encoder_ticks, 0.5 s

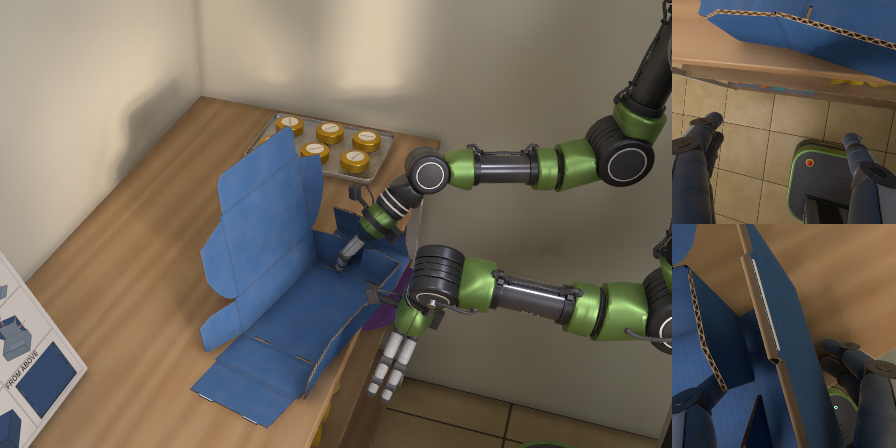R joints -22 6 84 16 -48 121, 579 -45 20, 37 -19 -91, -42 -91 2, 79, tips 0 -48 145, 12 48 147, -12 48 146. L joints 9 -12 109 31 -86 79, 440 242 38, 26 20 -94, 6 -98 -19, 126, tips 0 75 145, 12 -73 146, -12 -74 147. Torso joints 690. Base. Camera 230 1301 1094, 23 -78 -59, -95 -31 4
1803,2116,3002,2234,1504,3420,79,0,-48,145,12,48,147,-12,48,146,2148,1909,3289,2395,1064,2943,126,0,75,145,12,-73,146,-12,-74,147,690,0,0,2048

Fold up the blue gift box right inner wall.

1800,2119,2982,2225,1512,3425,81,0,-50,146,12,48,147,-12,48,147,2119,2098,3092,2455,1005,3053,126,0,76,146,12,-74,146,-12,-75,146,689,0,0,2048
